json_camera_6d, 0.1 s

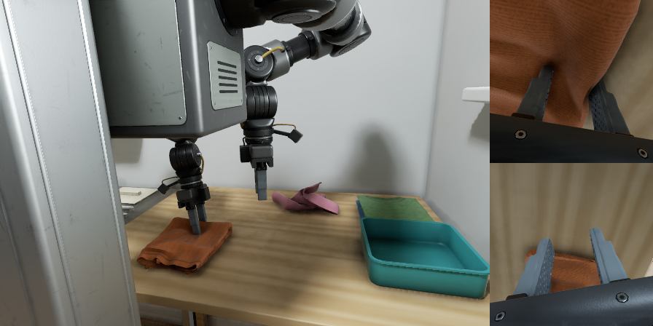R 39 68 672, 5 97 24, 7 23 -97, 39. L -129 188 813, 20 98 2, 28 -8 96, 38. Base. Camera 388, -5 -97 -24
{"right": {"position": [0.039, 0.068, 0.672], "rotation": [0.996, -0.066, 0.053, 0.068, 0.235, -0.970], "gripper": 0.039}, "left": {"position": [-0.129, 0.188, 0.813], "rotation": [-0.940, 0.183, 0.287, 0.276, -0.080, 0.958], "gripper": 0.038}, "base": [0.000, 0.000, 0.000]}

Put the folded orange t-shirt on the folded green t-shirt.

{"right": {"position": [0.038, 0.068, 0.672], "rotation": [0.996, -0.066, 0.053, 0.068, 0.235, -0.970], "gripper": 0.039}, "left": {"position": [-0.129, 0.188, 0.812], "rotation": [-0.941, 0.186, 0.284, 0.277, -0.067, 0.959], "gripper": 0.034}, "base": [0.000, 0.000, 0.000]}
